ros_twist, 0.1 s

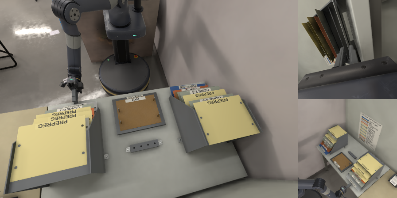R 612 -336 33, 100 0 -1, -1 0 -100, 13. Base. Camera 1041 -71 798, -42 17 -89, 22 97 8

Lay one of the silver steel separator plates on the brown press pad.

twist: {linear: {x: 0.084, y: -0.002, z: -0.001}, angular: {x: 0.00, y: 0.00, z: 0.00}}
gripper: {position: 0.013}
cmd_vel: {linear: {x: 0.000, y: 0.000}, angular: {z: 0.00}}
